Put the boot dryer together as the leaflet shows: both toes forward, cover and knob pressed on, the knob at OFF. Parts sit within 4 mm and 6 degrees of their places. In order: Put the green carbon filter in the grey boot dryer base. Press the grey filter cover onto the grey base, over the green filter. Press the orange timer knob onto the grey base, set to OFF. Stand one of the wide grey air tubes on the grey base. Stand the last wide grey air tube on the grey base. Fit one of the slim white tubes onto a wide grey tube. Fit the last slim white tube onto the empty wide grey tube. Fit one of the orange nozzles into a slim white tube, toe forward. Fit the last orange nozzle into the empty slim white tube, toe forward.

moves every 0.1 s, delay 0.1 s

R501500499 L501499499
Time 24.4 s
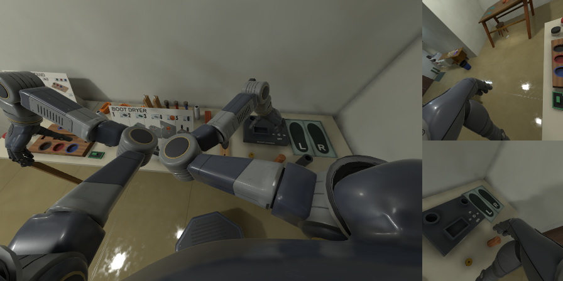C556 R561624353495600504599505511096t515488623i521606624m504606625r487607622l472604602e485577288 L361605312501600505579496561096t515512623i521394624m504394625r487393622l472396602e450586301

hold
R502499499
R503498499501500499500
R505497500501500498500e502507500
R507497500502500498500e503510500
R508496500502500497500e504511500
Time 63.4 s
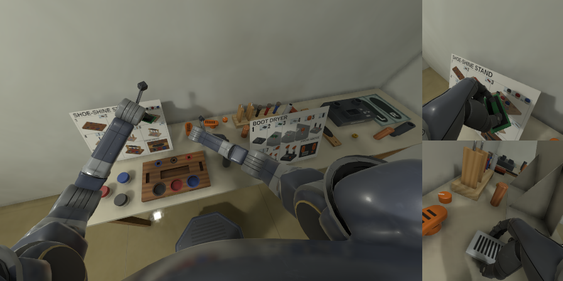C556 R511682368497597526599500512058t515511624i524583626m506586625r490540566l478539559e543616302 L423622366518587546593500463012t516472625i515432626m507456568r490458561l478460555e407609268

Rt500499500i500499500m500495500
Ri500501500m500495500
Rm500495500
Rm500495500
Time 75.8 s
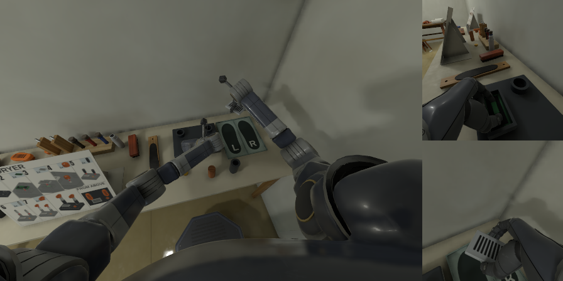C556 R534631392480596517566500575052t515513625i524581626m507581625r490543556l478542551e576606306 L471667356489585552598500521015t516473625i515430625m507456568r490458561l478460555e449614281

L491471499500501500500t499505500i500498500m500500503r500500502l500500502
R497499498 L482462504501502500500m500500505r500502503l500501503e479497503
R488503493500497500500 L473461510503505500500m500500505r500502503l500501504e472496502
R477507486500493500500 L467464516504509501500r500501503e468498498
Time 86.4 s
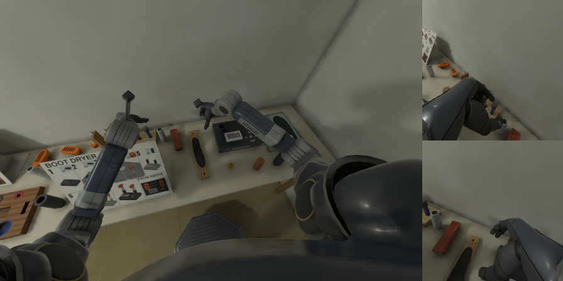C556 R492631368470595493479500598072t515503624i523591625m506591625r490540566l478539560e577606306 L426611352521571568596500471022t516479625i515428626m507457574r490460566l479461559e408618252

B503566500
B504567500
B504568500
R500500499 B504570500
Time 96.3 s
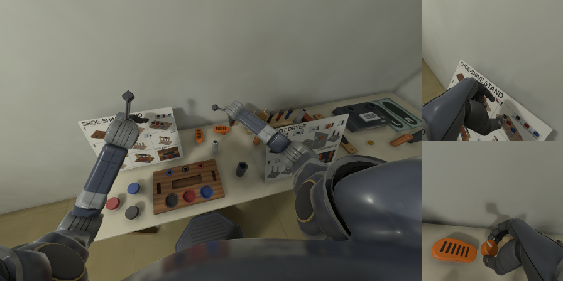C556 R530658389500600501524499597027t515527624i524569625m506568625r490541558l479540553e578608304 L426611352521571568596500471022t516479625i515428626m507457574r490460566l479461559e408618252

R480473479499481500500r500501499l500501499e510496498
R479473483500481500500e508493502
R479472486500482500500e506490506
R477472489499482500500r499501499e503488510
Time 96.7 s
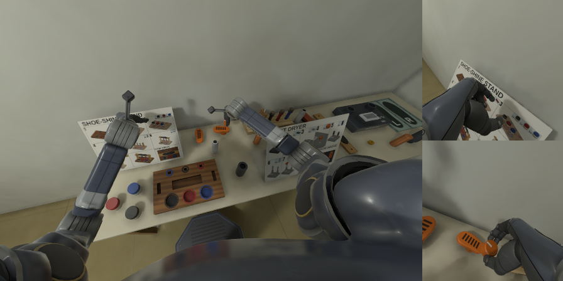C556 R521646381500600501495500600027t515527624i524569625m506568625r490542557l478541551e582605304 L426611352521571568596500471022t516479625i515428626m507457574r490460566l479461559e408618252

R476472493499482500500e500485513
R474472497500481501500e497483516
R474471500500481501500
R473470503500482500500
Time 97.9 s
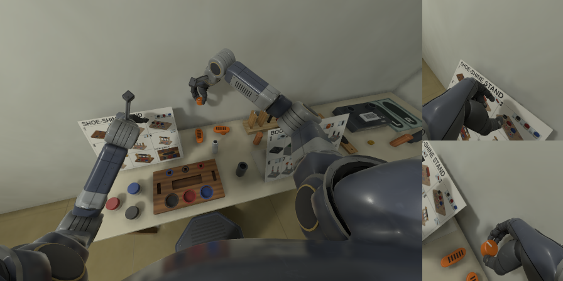C556 R488611383501600499433501574027t515527624i524569625m506568625r490542556l478541551e569582324 L426611352521571568596500471022t516479625i515428626m507457574r490460566l479461559e409618252

hold
hold
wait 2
R501500499
hold
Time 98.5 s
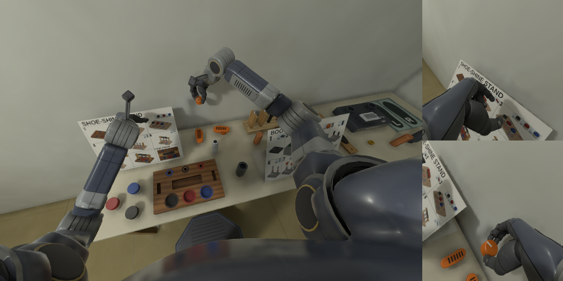C556 R488611383500600499433501574027t515527624i524569625m506568625r490542556l478541551e569582324 L426611352521571568596500471022t516479625i515428626m507457574r490460566l479461559e408618252

hold
hold
Rt503536485r500501500 B499498500
B497491500
B493482500
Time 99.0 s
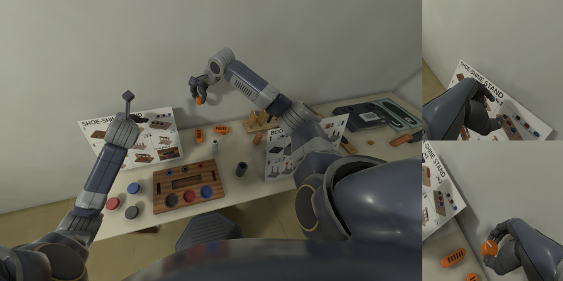C556 R488611383501600499433501574027t515527624i524569625m506568625r490543556l478541551e570582324 L427611352521571568596499471022t516479625i515428626m507457574r490460566l479461559e410618252

R504499499 B489472501
B485464501
B482456501
B480450500
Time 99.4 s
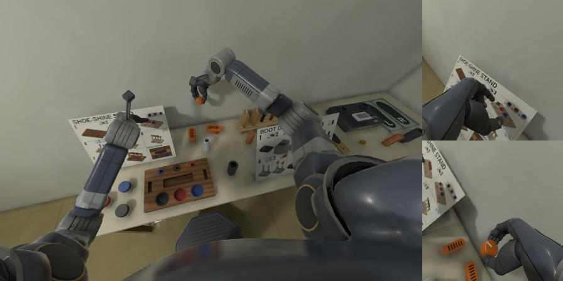C556 R488611383500600499433501574027t514527624i524569625m506568625r490543556l478541551e570582323 L427611352521571568596500471022t516479625i515428626m507457574r490460566l479461559e409618252

B478445501
B477442501
B476439501
B476438501
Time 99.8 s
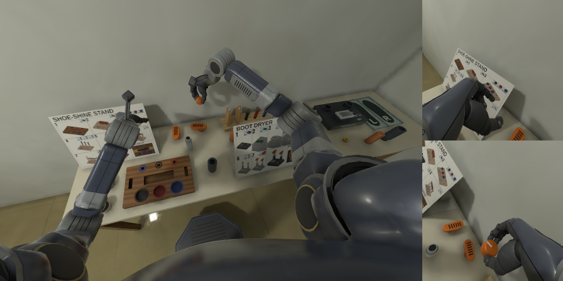C556 R488611383500600499433501574027t514527624i524569625m506568625r490543556l478541551e569582324 L426611352521571568596500471022t516479625i515428626m507457574r490460566l479461559e409618252

B476439501
B476441501
B478445501
B480449501
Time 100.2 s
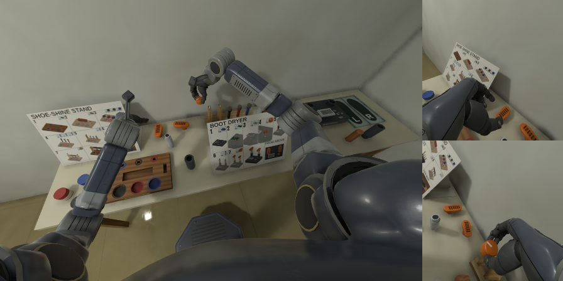C556 R487611383500600499433500574027t514527624i524569625m506568625r490543556l478541551e568582324 L426611352521571568596500471022t516479625i515428626m507457574r490460566l479461559e408618252

B482455501
B485463501
B488471500
B492480500
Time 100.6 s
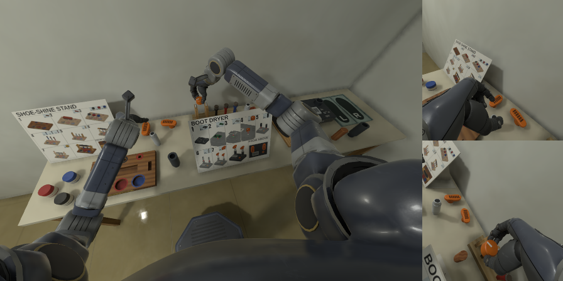C556 R487611383500600499433500574027t514527624i524569625m506568625r490543556l478541551e567582324 L426611352521571568596500471022t516479625i515428626m507457574r490460566l479461559e407618252

B496489500
hold
hold
hold
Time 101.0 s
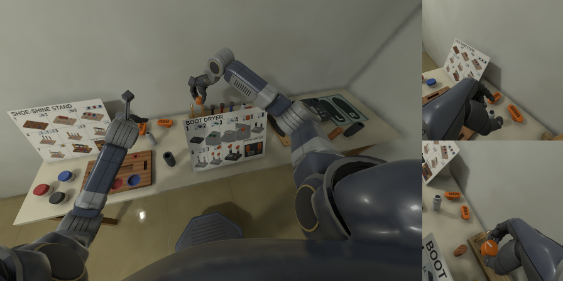C556 R487611383500600499433501574027t514527624i524569625m506568625r490543556l478541551e568582324 L426611352521571567596500471022t516479625i515428626m507457574r490460566l479461559e408618252

hold
hold
hold
hold
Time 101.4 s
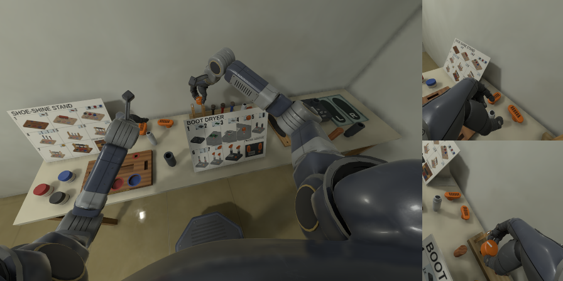C556 R488611383500600499433501574027t514527624i524569625m506568625r490543556l478541551e569582324 L426611352521571568596500471022t516479625i515428626m507457574r490460566l479461559e408618252

hold
hold
hold
Lt499501500i500499500m500500501
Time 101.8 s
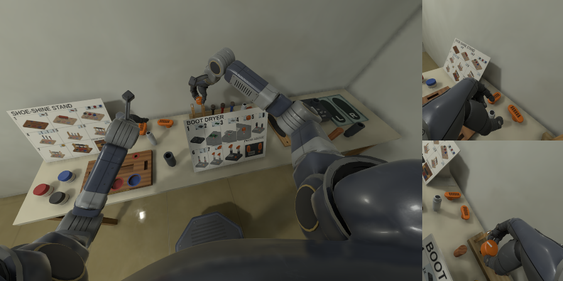C556 R488611383500600499433501574027t514527624i524569625m506568625r490543556l478541551e569582324 L426611352521571568596500471022t515479625i515427626m507457574r490460566l479461559e408618252

Lt499507501i501491502m499499510
Rt505536485i498480493 Lt499519501i502481501m498491529
Lt500528499i505473499m497466546
Lt501527498i506477498m500446540
Lt501517497i506485497m502447521
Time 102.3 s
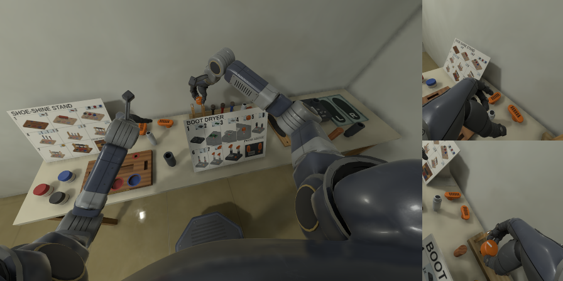C556 R488611383500600499433501574027t514526624i525568625m506568625r490543556l478541551e569582324 L426611352521571568596500471075t515504625i520401626m504428621r490460566l479461559e408618252

Lm503467504
Lm501485500
Li501499500m500495500
hold
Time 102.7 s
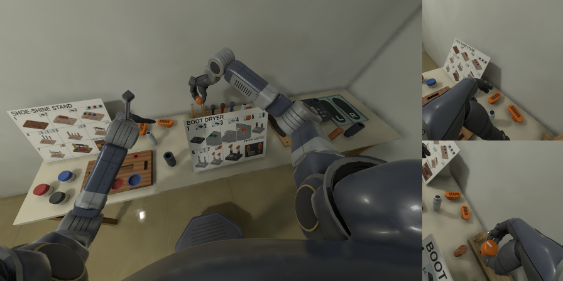C556 R488611383500600499433501574027t514526624i525568625m506568625r490543556l478541551e569582324 L426611352521571568596500471096t515512623i523394624m506394625r490460566l479461559e408618252

hold
hold
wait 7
Rt506536485i496480493
hold
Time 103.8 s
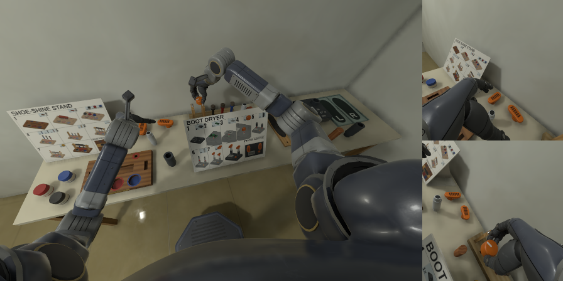C556 R488611383500600499433501574027t515526624i524568625m506568625r490543556l478541551e569582324 L426611352521571568596500471096t516512623i524394624m506394625r490460566l479461559e408618252

hold
hold
hold
hold
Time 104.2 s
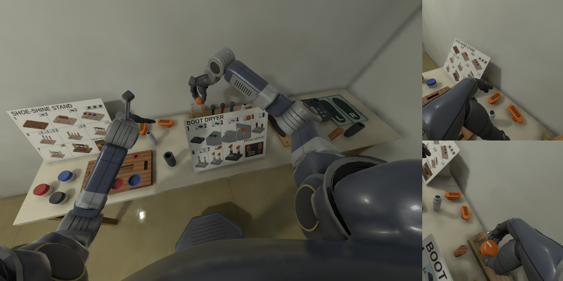C556 R488611383500600499433501574027t517526624i523569625m506568625r490543556l478541551e569582324 L426611352521571568596500471096t516512623i524394624m506394625r490460566l479461559e408618252

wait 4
Rt502537485
hold
hold
hold
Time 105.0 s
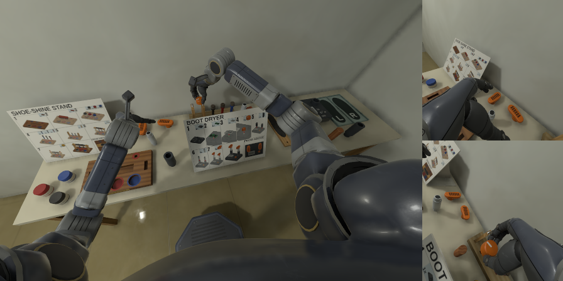C556 R488611383500600499433501574027t515526624i523569625m506568625r490543556l478541551e569582324 L426611352521571568596500471096t516512623i524394624m506394625r490460566l479461559e408618252

hold
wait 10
L506507491t499491501i500507501m500504500
L512516482499500501500t499483501i500515501m500512500
L517525475497500501500i500514501m500512500
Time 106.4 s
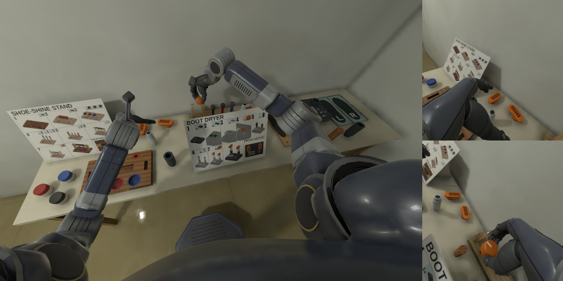C556 R488611383500600499433501574027t515526624i523569625m506568625r490543556l478541551e569582324 L428614350521571567596500471095t515507624i524399625m506396625r490460566l479461559e411621248

L519532471496500501500t500494500i500510500m500512500e522517471
L519537472495500502500t500497500m500505500e525516467
L518540474495500502500m500505500e528514466
Rt502536485 L516543477495500501500e522509469
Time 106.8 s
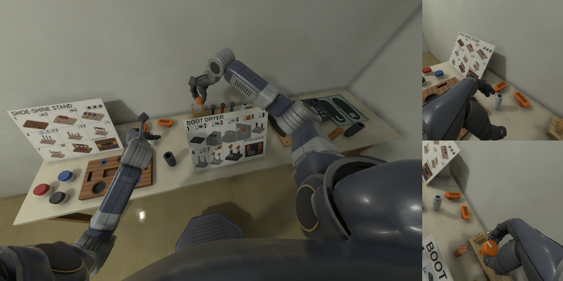C556 R488611383500600499433501574027t515526624i523569625m506568625r490543556l478541551e569582324 L436629338519576563596500471071t515496624i524412625m506409625r490460566l479461559e423629234

L515544480495500501500e503501478
L513545481495500502500
L511544482495500502500
L510535485
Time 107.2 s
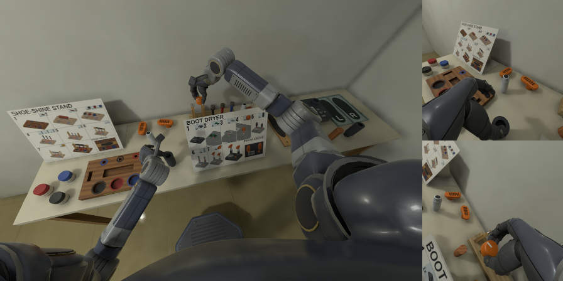C556 R488611383500600499433501574027t514526624i523568625m506568625r490543556l478541551e569582324 L442648330517580557596501471069t515495624i524412625m506411625r490460566l479461559e419627227

L508524489498500500500
L504512493498500500500
L501504497
hold
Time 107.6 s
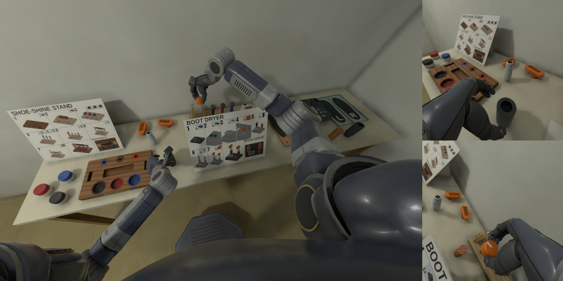C556 R488611383500600499433501574027t514526624i523568625m506568625r490543556l478541551e569582324 L444657326516582555596500471068t515495624i524412625m506411625r490460566l479461559e417626226

L500499499
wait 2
L501499499
hold
L501499499
hold
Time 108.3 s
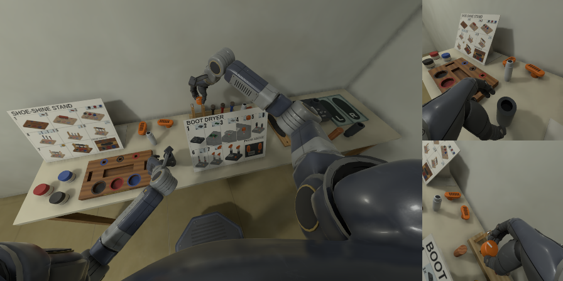C556 R488611383500600499433501574027t514526624i523568625m506568625r490543556l478541551e569582324 L445657326516582555596500471068t515495624i524412625m506411625r490460566l479461559e417626226

hold
L501508504t500496500i500503500m500504500
L503518509500501500500t500494500i500502500m500502500
L504525513t500497500i500503500m500503500
L503527514t500494500i500503500m500503500
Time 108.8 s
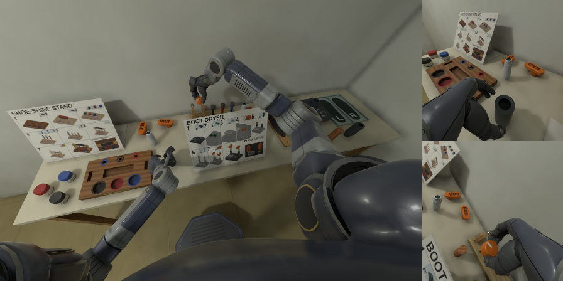C556 R488611383500600499433501574027t514526624i523568625m506568625r490543556l478541551e569582324 L445663329517582555596500471062t515491624i524414625m506414625r490460566l479461559e421628228

L503523510501500500500t500501500i500501500m500501500
Rt505536485 L502516506
L501507502
hold
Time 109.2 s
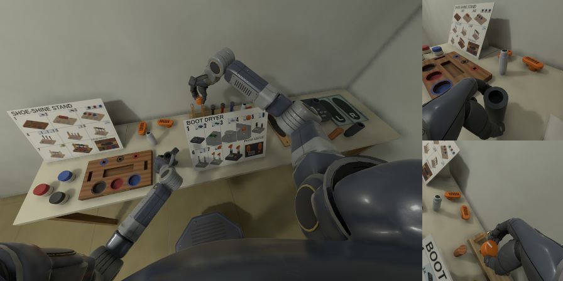C556 R488611383500600499433501574027t514526624i523568625m506568625r490543556l478541551e569582324 L446672333517582555596500470060t515491624i524415625m506415625r490460566l479461559e426630228

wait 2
L499500499
hold
L499499499
L499499499
hold
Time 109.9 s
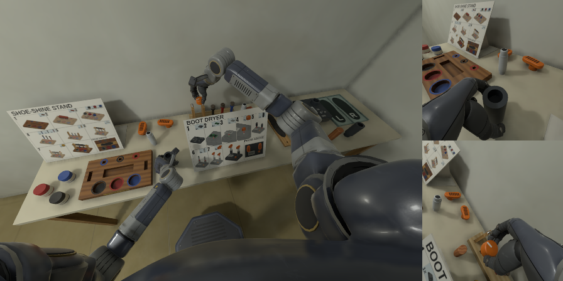C556 R488611383500600499433501574027t515526624i523568625m506568625r490543556l478541551e569582324 L446672333517582555596500471061t515491624i524415625m506415625r490460566l479461559e426629228

hold
Lt500495500i500504500m500504500
Li500505500m500505500
Lt500495500m500505500
Lt500496500i500505500m500505500
Lt500496500i500505500m500505500
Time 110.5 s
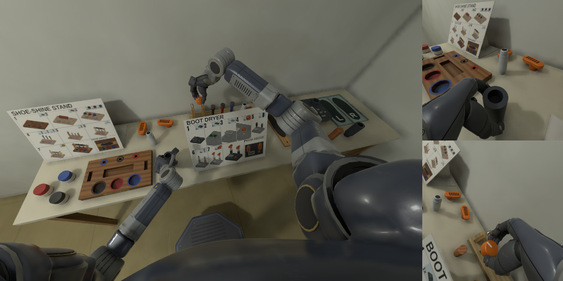C556 R488611383500600499433501574027t515526624i523568625m506568625r490543556l478541551e569582324 L446672333517582555596500471051t515486624i524420625m506420625r490460566l479461559e426629228

Lt500496500i500505500m500505500
Lt500496500i500505500m500505500
Lt500501500i500505500m500502500
Lt500499500i500501500m500501500
Lt501491499i500503499m500503499r500500499l500500499
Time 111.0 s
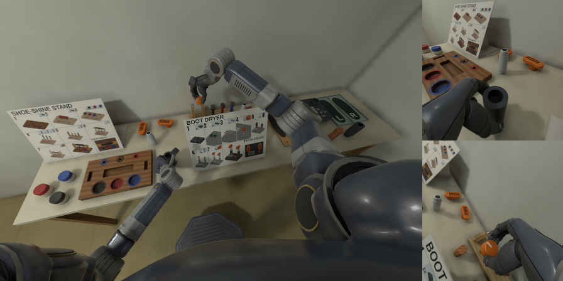C556 R488611383500600499433501574027t515526624i523568625m506568625r490543556l478541551e569582324 L446672333517582555596500471045t515485624i524426626m506425626r490460566l479461559e426629228

Lt501482498i499506499m500507498r500500497l500500497
Lt502478496i499509498m500510497
Lt501480496r500500497
Lt501479496i499512498m500512497r500500497l501499498e498499502
Ll501499498e492498506
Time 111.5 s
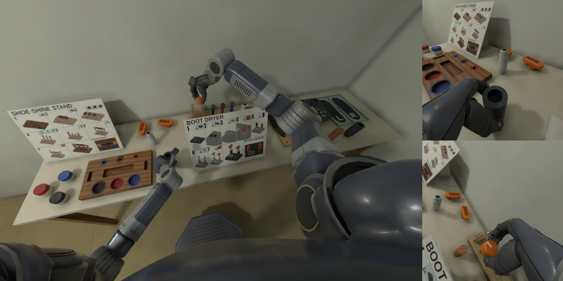C556 R488611383500600499433501574027t515526624i523568625m506568625r490543556l478541551e569582324 L446672333517582555596500471041t515482624i524426625m506425625r491460562l479461556e425629229

Li499511498r500500497l500499498e488496509
L501495499e490496508
L501486499r499500497l500500498
L502474500
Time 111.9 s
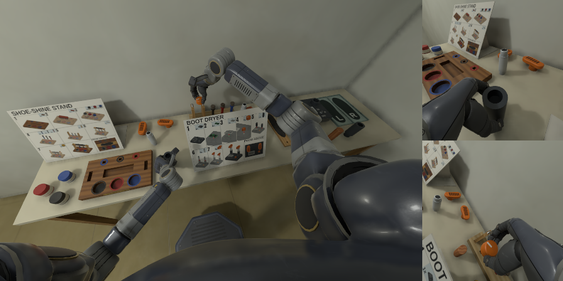C556 R488611383500600499433501574027t515526624i523568625m506568625r490543556l478541551e569582324 L446671333517582555596500471041t515482625i524427625m506426625r491460559l479460554e421628231

L503461501500501500500t502479495r500499498l500499498
L505453503
L506450505500501500500e516505511
L504452509500502500500r499499499l500499499e502500525
